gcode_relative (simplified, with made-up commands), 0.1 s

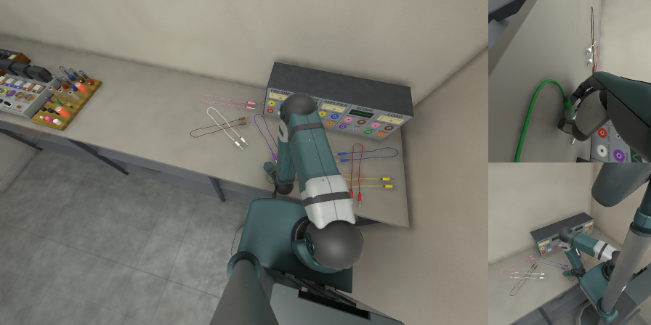R 412 132 852, 51 -28 -81, 49 87 0, 4, tips 18 32 107, 18 58 107, 6 44 68. Base. Camera -3 189 1778, 40 11 -91, 26 -96 0

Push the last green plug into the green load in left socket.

G91 G1 X0.0 Y0.0 Z0.0 A0.0 B0.0 C0.0 S0.0
M100 (middle) 0.0 0.0 -1.4
